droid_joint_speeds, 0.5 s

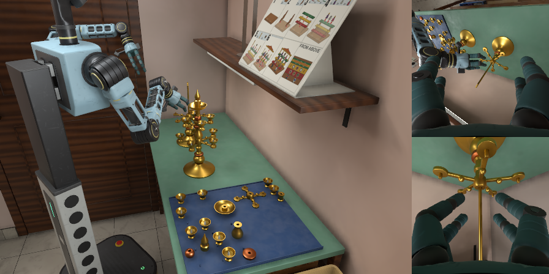R joints 19 3 -38 102 -9 -76 -59, 556 -16 237, 71 12 -70, -16 99 0, 43, tips 19 -30 131, 19 29 131, -19 29 131, -19 -29 131. L joints 116 67 -111 103 132 -72 -95, 460 201 420, -2 -59 -81, 56 66 -50, 112, tips 19 66 131, 19 -66 131, -19 -66 131, -19 66 131. Torso joints 851. Base. Camera -369 -1130 782, 63 63 -45, 71 -71 -1

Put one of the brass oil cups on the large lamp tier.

[0.00, 0.00, 0.00, 0.00, 0.00, 0.00, 0.00, 0.00, 0.000, -0.063, -0.001, 0.000, 0.064, -0.003, 0.000, 0.064, -0.001, 0.000, -0.064, -0.002, 0.00, 0.00, 0.00, 0.00, 0.00, 0.00, 0.00, 0.00, 0.000, 0.000, 0.000, 0.000, 0.000, 0.000, 0.000, 0.000, 0.000, 0.000, 0.000, 0.000, 0.000, 0.000, 0.000, 0.000]
